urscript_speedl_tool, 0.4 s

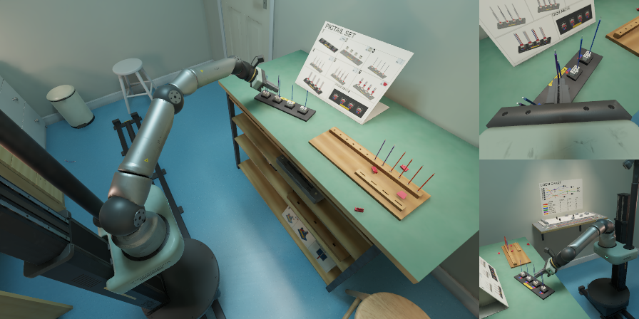R 121 613 921, 81 58 0, 0 0 -100, 2. Base. Camera 697, -6 77 64, 100 8 0

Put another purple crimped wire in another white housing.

speedl(in_tool([-0.015, 0.001, 0.013, 0.00, -0.01, 0.00]), a=5)
rq_move(255)
set_base([0.000, 0.000, 0.000])
